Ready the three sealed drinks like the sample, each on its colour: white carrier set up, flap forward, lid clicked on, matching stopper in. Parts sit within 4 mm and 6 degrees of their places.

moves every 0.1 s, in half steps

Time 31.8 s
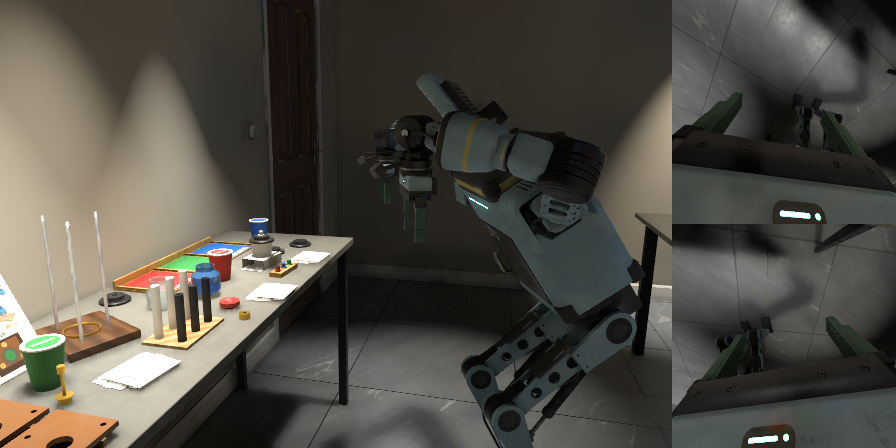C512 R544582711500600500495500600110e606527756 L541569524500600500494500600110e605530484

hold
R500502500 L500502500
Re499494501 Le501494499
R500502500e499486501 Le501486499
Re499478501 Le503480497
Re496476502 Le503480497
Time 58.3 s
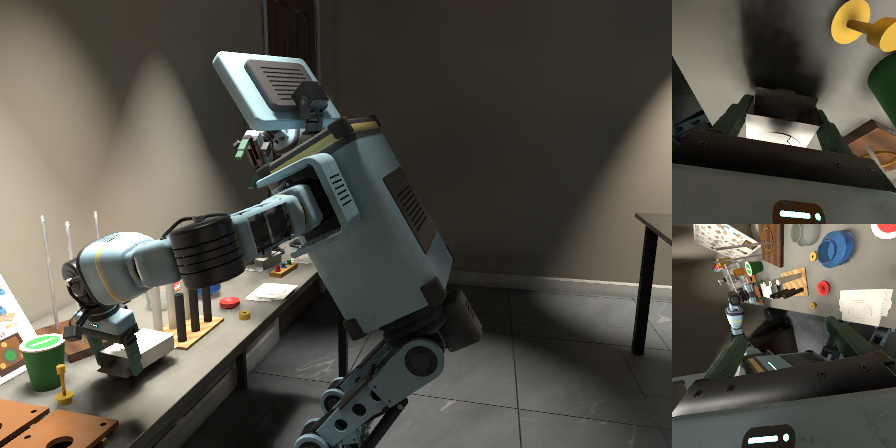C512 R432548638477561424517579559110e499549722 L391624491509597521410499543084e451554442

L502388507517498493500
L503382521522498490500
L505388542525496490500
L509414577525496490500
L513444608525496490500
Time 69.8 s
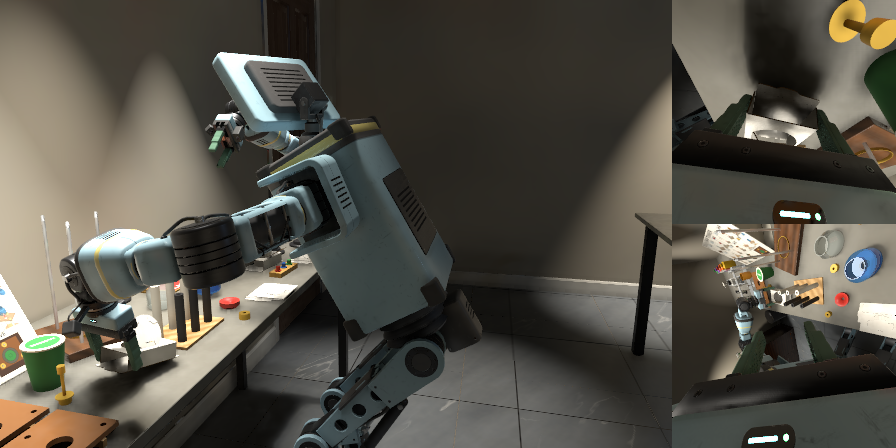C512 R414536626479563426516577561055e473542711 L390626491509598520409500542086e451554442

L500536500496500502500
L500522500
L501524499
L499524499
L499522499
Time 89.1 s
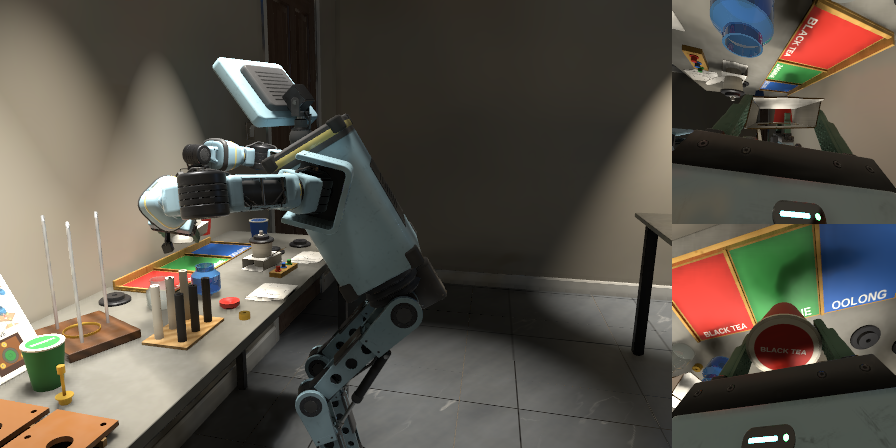C512 R384592690500600500529500596079e429546752 L389590616496557582402484506083e433543508

Le496462510
hold
L500500500
hold
hold
L475518513500504500500
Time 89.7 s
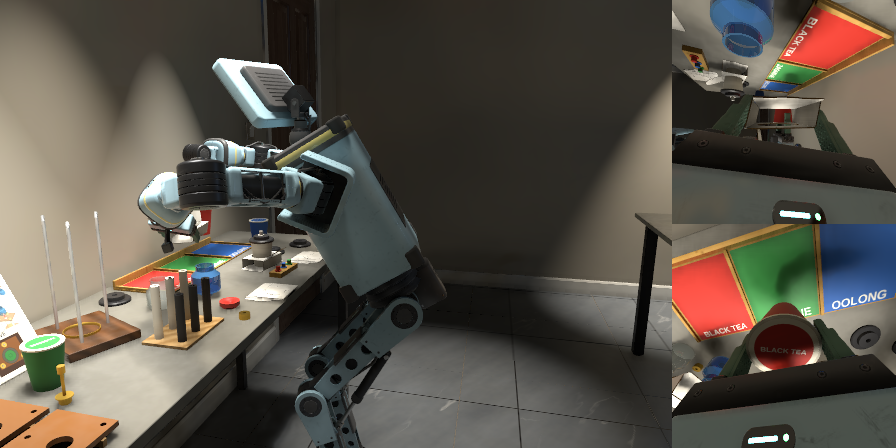C512 R384592690500600500529500596079e429546752 L389590616496557582402484506083e433538509

R497498497 L449538527500506500500
R475500480 L430554539500510500500
R450500460 L419562543501512501500e431568565
R430498440 L413566546501512501500e436588572
R417496428 L412568545500512500500e441584581
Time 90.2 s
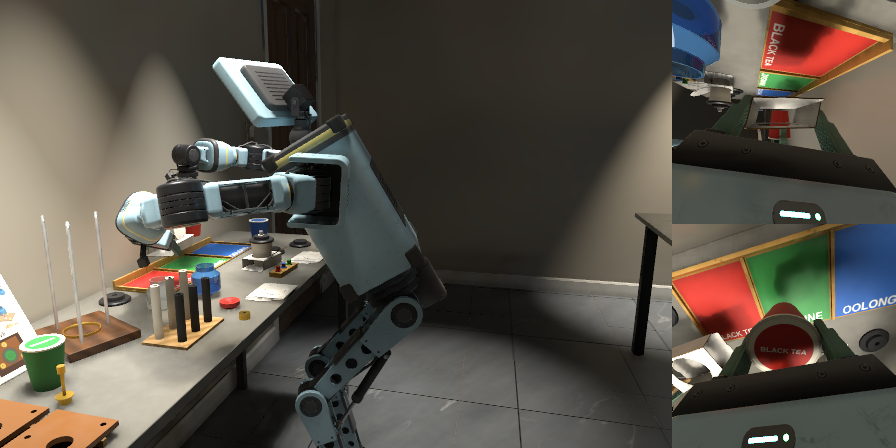C512 R375592682500600500529500596079e422545742 L370604626504557582403484516083e417552524

R414498426 L417572544500512500500e450582589
R415496430 L426574541500512503500e459576594
R429494439 L448570528500508503500e473562578
R446498452 L468566517499506501500e488558559
R467496474 L486540506e496538531
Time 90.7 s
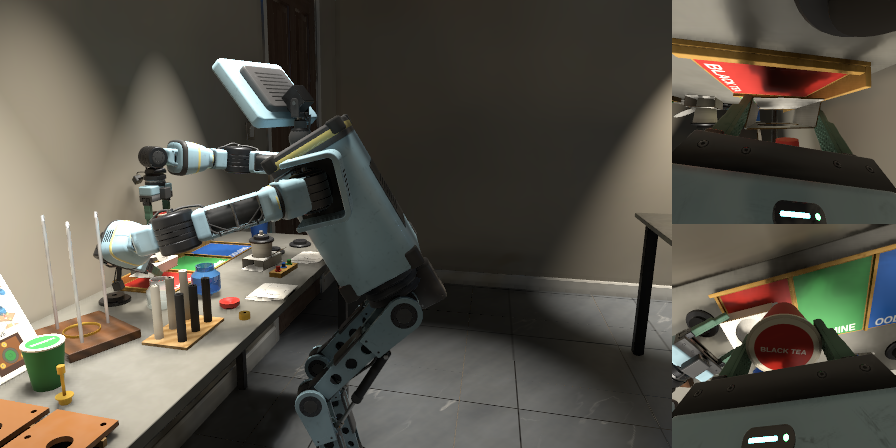C512 R355592665500600500529500596079e412544715 L354623635512556582405483525083e407571546

R487496491 L496514502
L500500500500500500500
L501500501
hold
R500498497 L499500501499500499500
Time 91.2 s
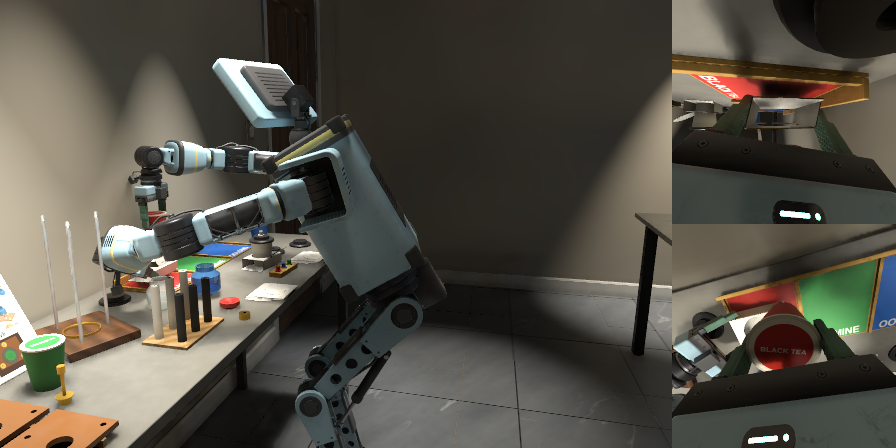C512 R353591664500600500529500596079e412544713 L353625636512556582405483526083e407573547

R493498475 L494510513495502488500
R483498450 L489522528491506474500
R480500439 L492528527492506476500
R481500443 L495528514495502488500e497520554
R488498462 L500518503e501518520
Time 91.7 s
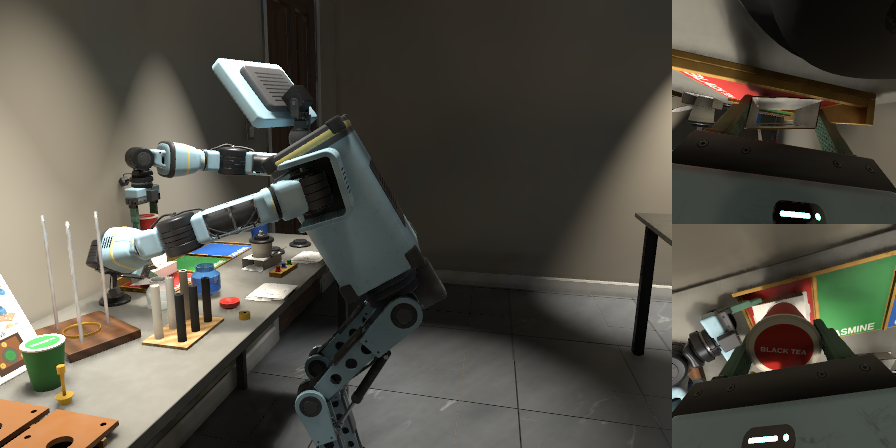C512 R349592653500600500529500596079e411544698 L351630641524558578404499530084e404576563

L501512499499500499507
L501508499
hold
hold
hold
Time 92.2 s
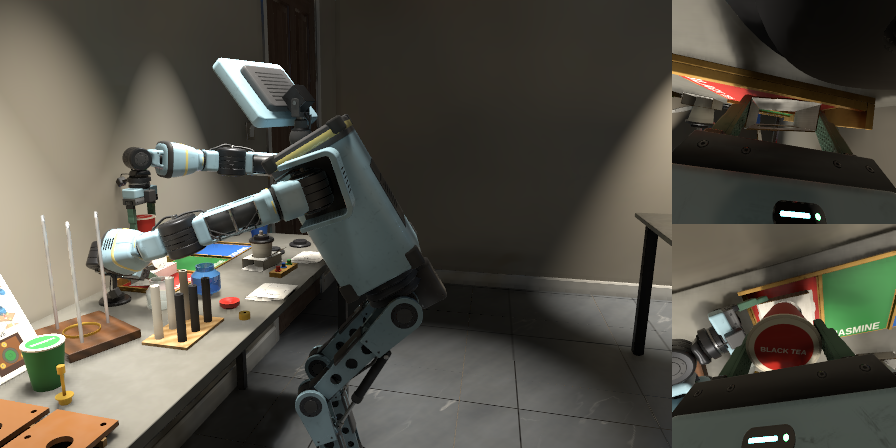C512 R348591651500600500529500596079e411544695 L351630641524558578404499530083e405577564

R497524500499512499500 L503506500499496499500
R496550502499526499500 L504506498499494499500
R511558497500534500500
R526548491501538501500
R531548493500540500500
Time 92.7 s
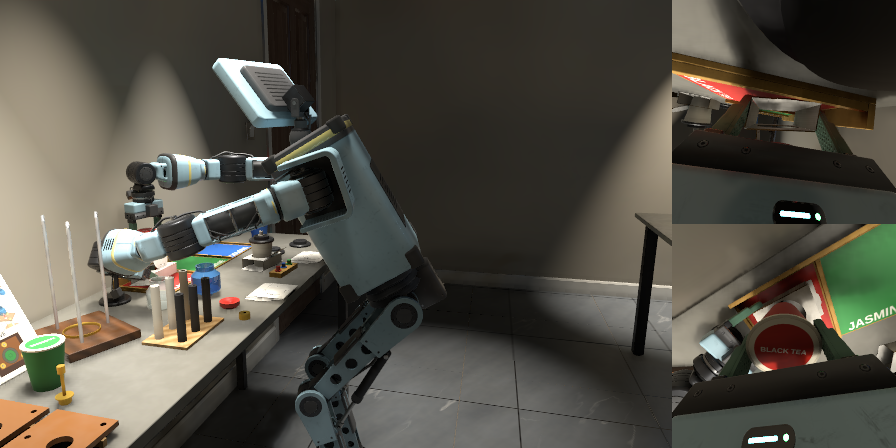C512 R352604650500600500553500585079e411550698 L352630641522558579404499527083e405577561

R525546493499542499500e498522520
R515538495499550499500e501516514
R505528497500556500500e500512503
R500518500500556500500e501510501
R500512500500550500500e500506500
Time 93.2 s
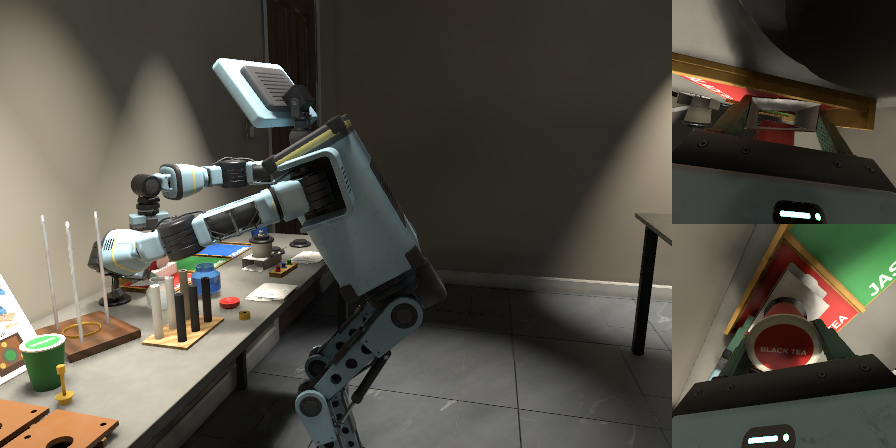C512 R354612649500600500586500550079e411555701 L352630641522558579404499527083e405577561

R500512500500536500500
R500514500500520500500
R500518500500510500500
R500520500500506500500
R500520500500504500500
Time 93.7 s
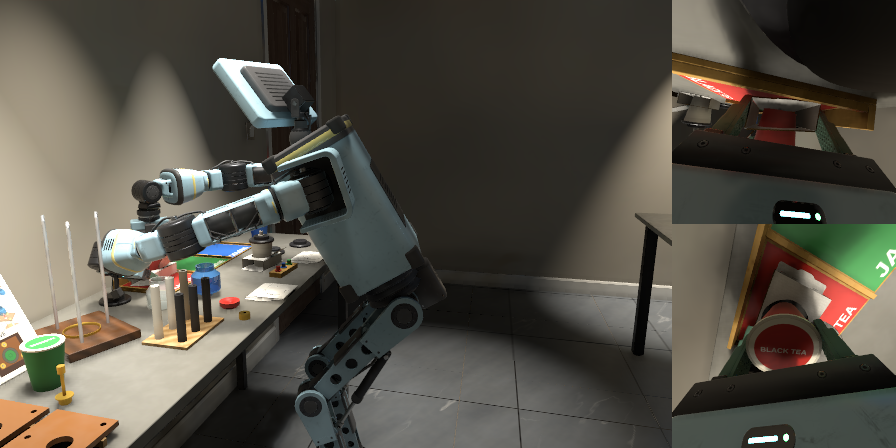C512 R354617649500600500593500537079e411558701 L352630641522558579404499527083e405577561

R500516500500504500500
R500510500
hold
hold
hold
R499508499
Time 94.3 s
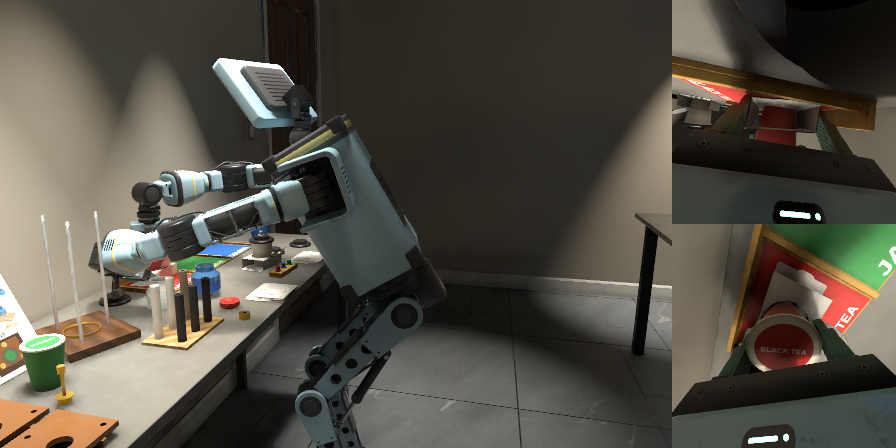C512 R354618649501600500594500535079e411559701 L352631641521558579404498527084e405577561

R499512499
R499514499
R499514499
R500512500
hold
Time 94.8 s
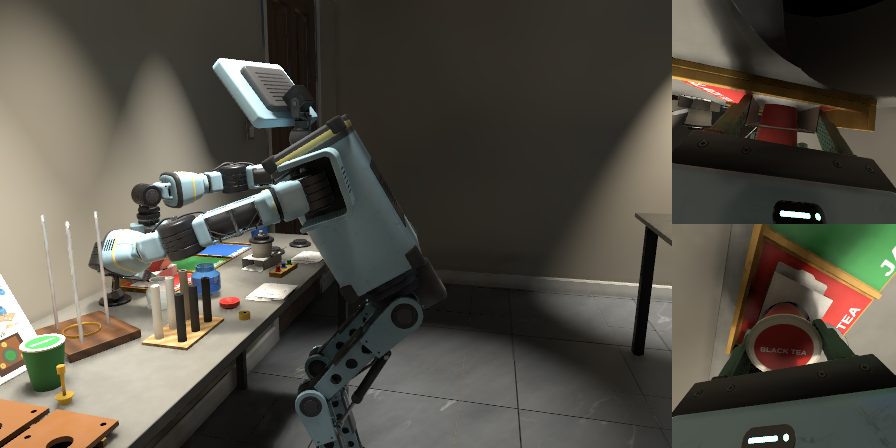C512 R354619649501600500594499535079e411559700 L352631641521558579404497528084e405577561

hold
hold
R500504500 L501500499
R499500501
hold
R499500501500500500500
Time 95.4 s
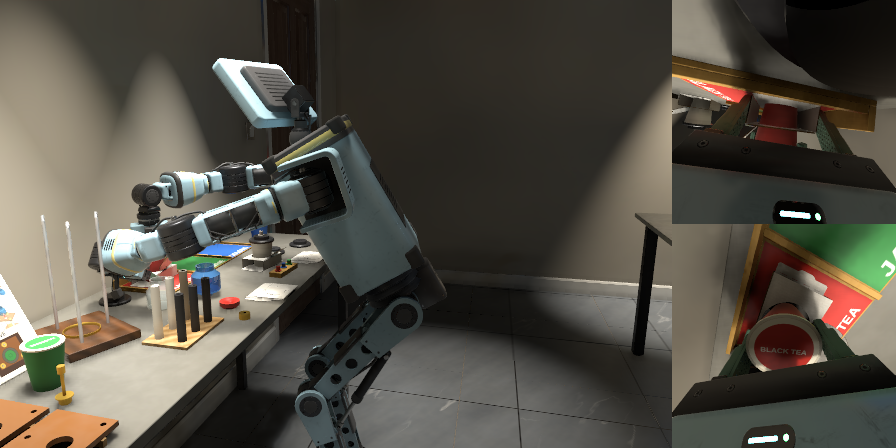C512 R354619649501600500594500535079e411559701 L352631641522558578404499527084e405577561

hold
R499502501500500500515 L501502499500498497514
L501500499
hold
R500498500 L503496500
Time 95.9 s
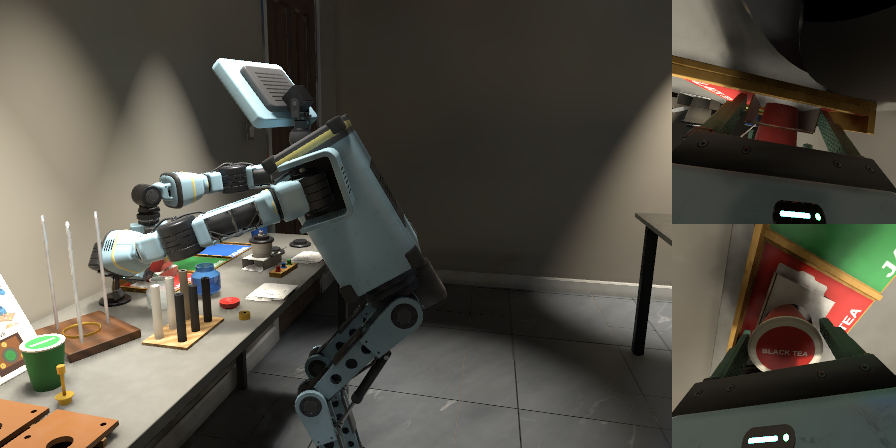C512 R354620649501600500594499535094e411559701 L352631640522558579404500527098e405577560

R500492500 L503496497
R500468500 L495484479
R500444500 L489468458499502501500
R503426505500504500500e499456513 L491456447495508506500
R512420516500510500500 L503452446491516510500
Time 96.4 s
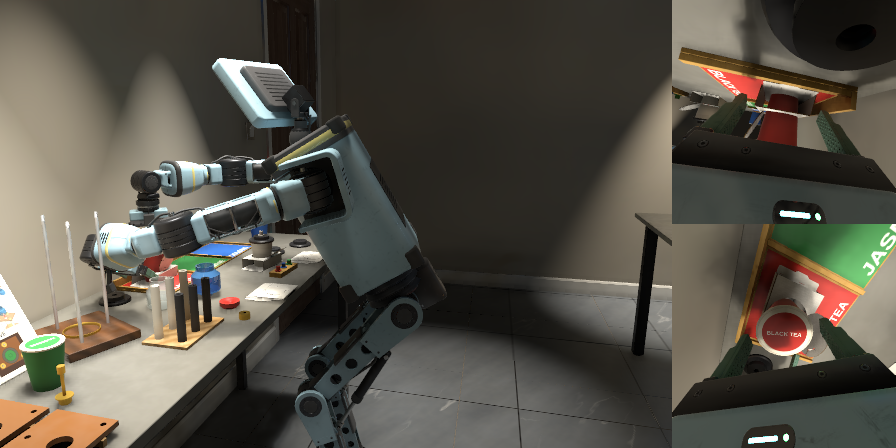C512 R354607650500600500594500533094e411554702 L351624631523561576405498530098e405573555

R532430542500524500500 L519452458483530519500
R550450567500536500500 L535456470475542528500
R564472581500542500500 L540454477471548533500
R570490587499542499500e532494612 L538454475471548533500e496430483
R570512584500542497500 L535452475471548533500
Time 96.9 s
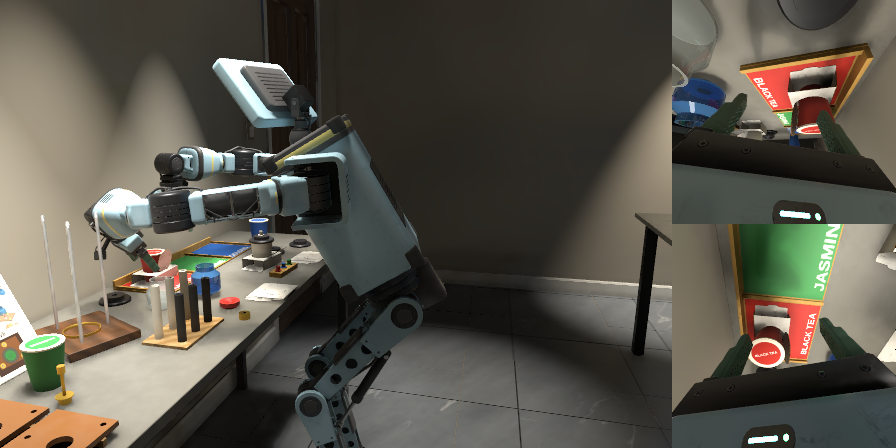C512 R369597669500600500600500500094e415548727 L360611623528583549426486566098e404558548

R565526580500542497500 L534452474471548533500
R553536566500536497500 L534452474471548533500
R537536546500526500500 L534452474471546533500
R520524523501514499500 L535454473471546533500
Re503502505 L535458473472546531500e511440491
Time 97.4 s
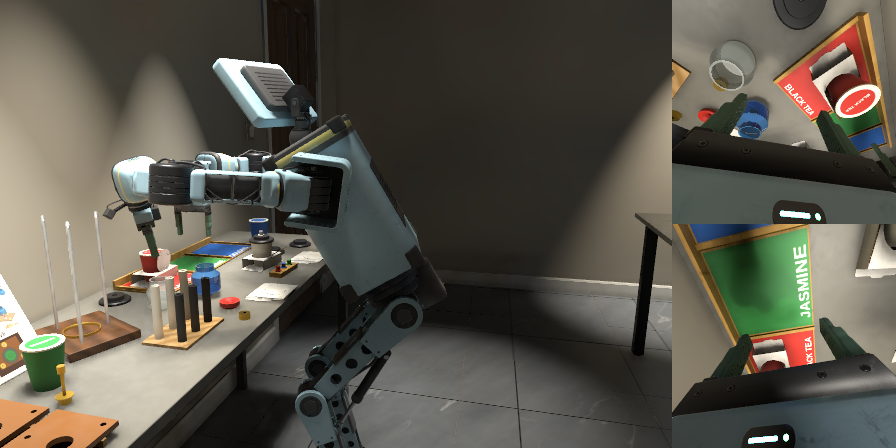C512 R380604682500600500597500476094e424552745 L369598616512598514467491594098e406542544

L533464476475542528500
L529470480477534523500
R500500500 L516484488487520512500
hold
L500500500500500500500
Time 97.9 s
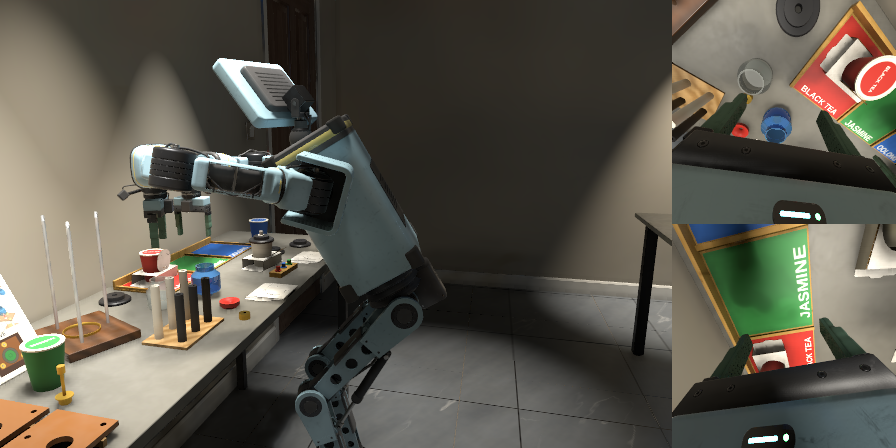C512 R380605682501600500597499476094e424552745 L373593612500600500488500599098e408533543

hold
hold
hold
B499502499
B498505498
B497508498
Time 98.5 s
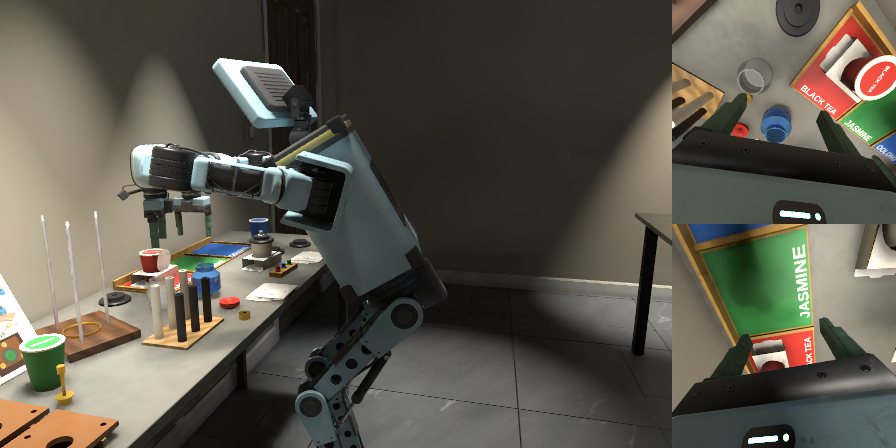C512 R380605682501600500597499476094e424552744 L374593612500600500488500599098e408533542

B495512497
B493516495
B492519494
B491521493
B490524493
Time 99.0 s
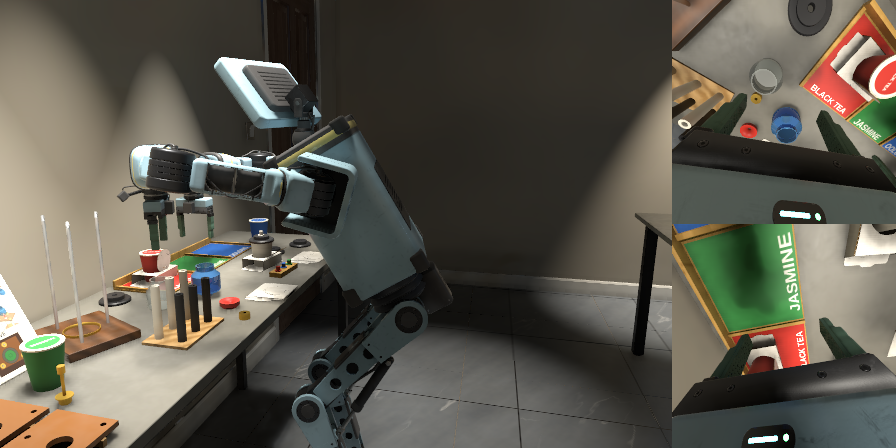C512 R384605675501600500597499474094e429552737 L376593605500600500489500599098e410533535

B489527492
B488530491
R500500497 B487532490
B487534489
B486535489
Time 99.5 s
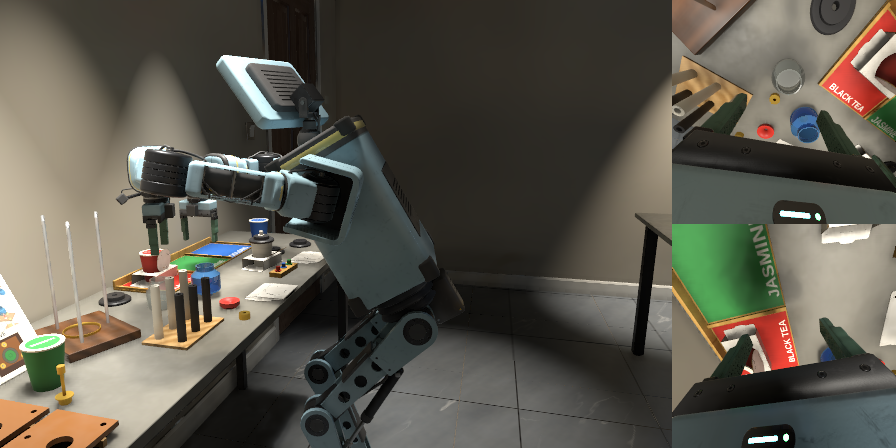C512 R390605662501600500596499471094e438552722 L380593593500600500493500600098e411533522

B485537489
B484538489
B484539488
B484539488
B484539488
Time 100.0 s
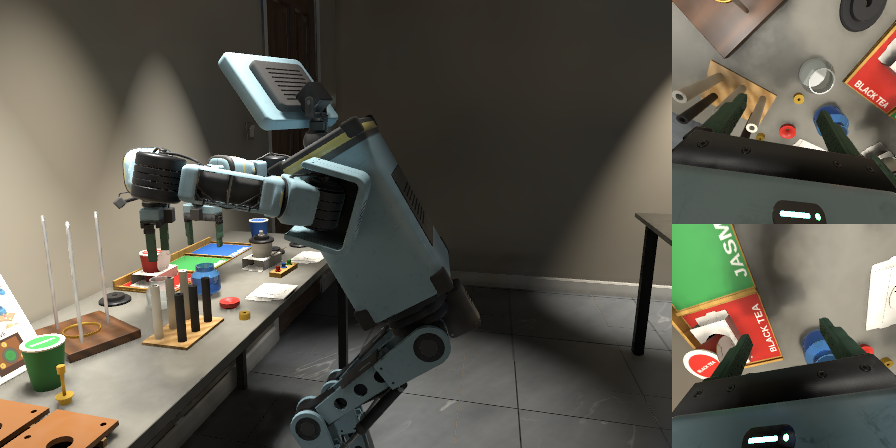C512 R398605646501600500594499467094e448552704 L385593577500600500497500600098e413533505

B484539488
B484539487
B485538488
B485538488
B486536489
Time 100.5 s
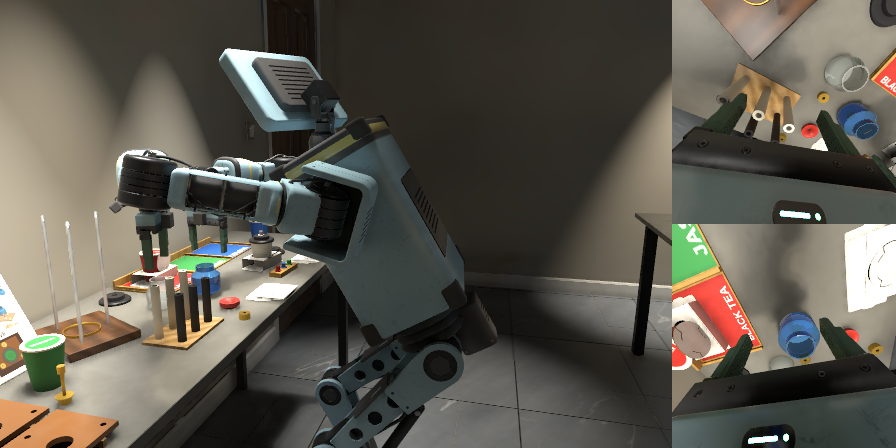C512 R405605629501600500593499463094e457552685 L389593561500600500502500600098e413533487

B486534489
B487532490
B487530491
B489528492
B490525492
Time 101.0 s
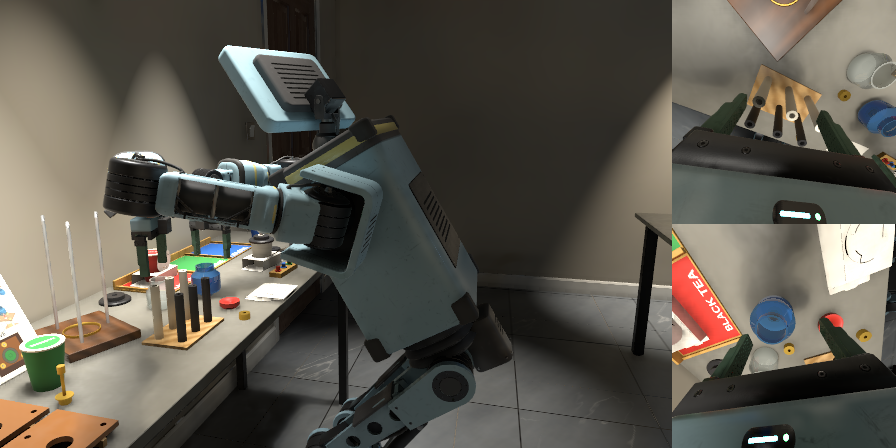C512 R410605615501600500591499459094e465552669 L391593548500600500505500600098e413533473

B491522493
B492519494
B493516495
B495513496
B496509497
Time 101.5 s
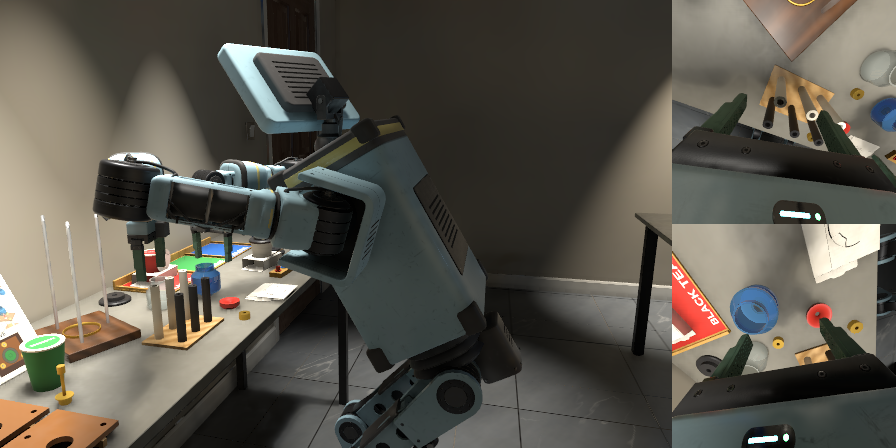C512 R413605607501600500590499457094e469552660 L393593540500600500508500600098e413533465

B497506498
hold
hold
hold
R524500516500500500516 L513474506515504498500
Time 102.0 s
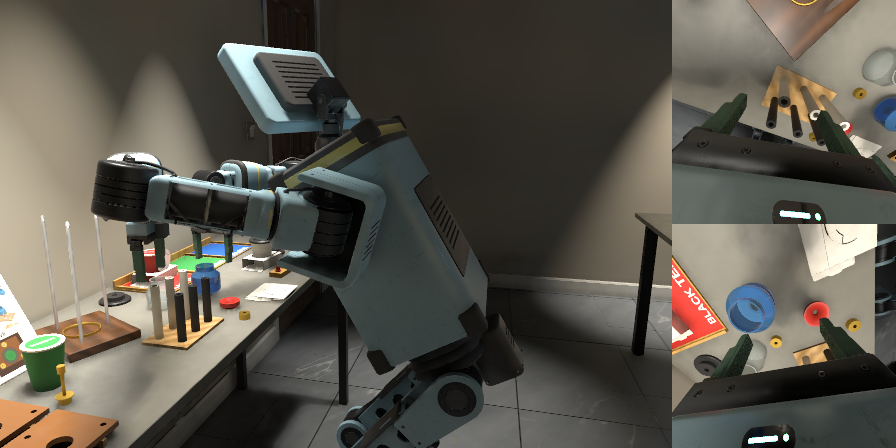C512 R413605606501600500590499457094e469552658 L393593539500600500508500600098e413533464

R550500531 L528446511532508494500
R572500546 L538418515545510492500
R585502555 L544406520552510490500
R588504560 L544400520556512488500e526504429
R590510559 L545398519556512488500
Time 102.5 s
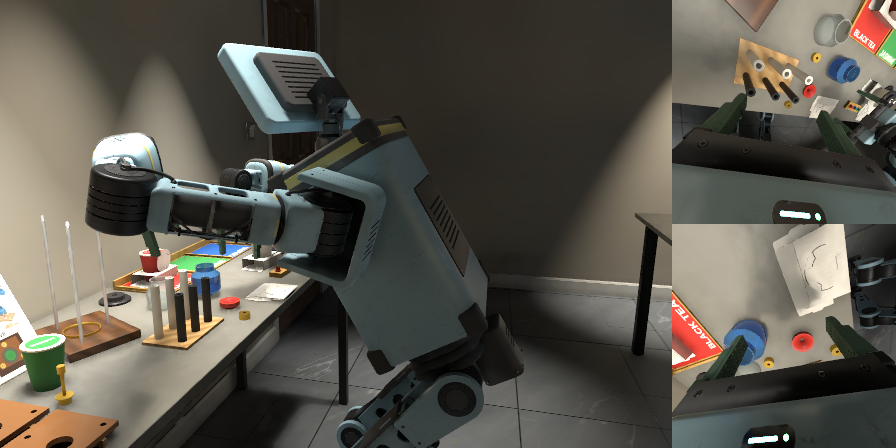C512 R432605618500600500590500457110e487553672 L403572543509591540515459590098e418534447

R585526555 L548398519556512488500
R579544552 L551404518555512490500
R574562550e591516530 L546420517548512492500
R563568543500500500500e582512522 L538440512536508492500
R550560534 L522468506520504496500
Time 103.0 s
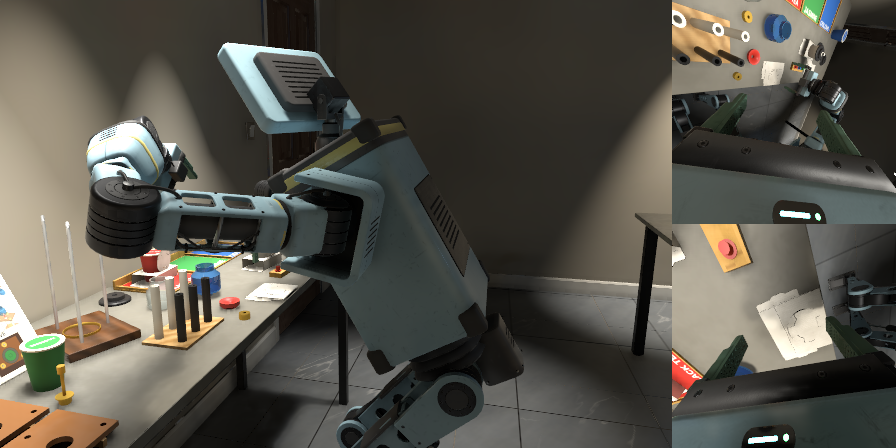C512 R453618632500600500590500457110e511557681 L415549548521564574518423561098e422539436

R537546525
R521526513 L499500501
hold
L500500500
hold
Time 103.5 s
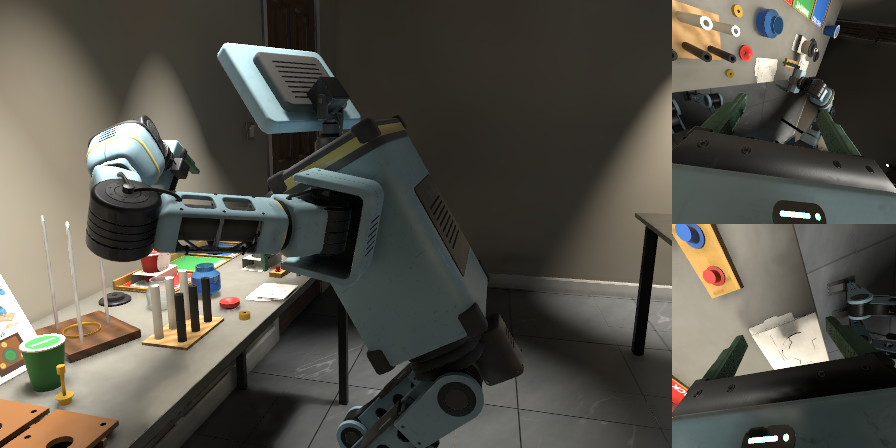C512 R458624635500600500590500457110e518558682 L416548548522562575518421559098e422539436

R500504500
R503520497
R504538496
R504544496
R503538497500502500500
